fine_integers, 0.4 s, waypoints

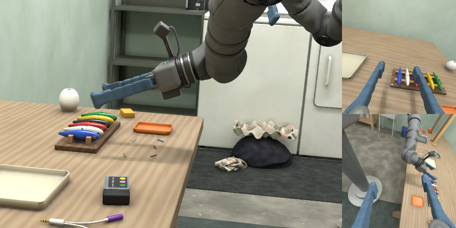R 396 -222 308, 2 79 -61, 91 24 34, 124. L 678 13 123, 93 -1 -37, -2 -100 0, 80. Camera 439 1130 362, 9 -97 -23, -99 -10 6
39597,-22209,30779,-13487,-20732,-10335,12400,67834,1323,12349,25898,-179,17602,8036

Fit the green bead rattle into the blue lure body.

39605,-22205,30774,-13492,-20741,-10323,12400,67308,1348,12931,26303,-177,17062,8036
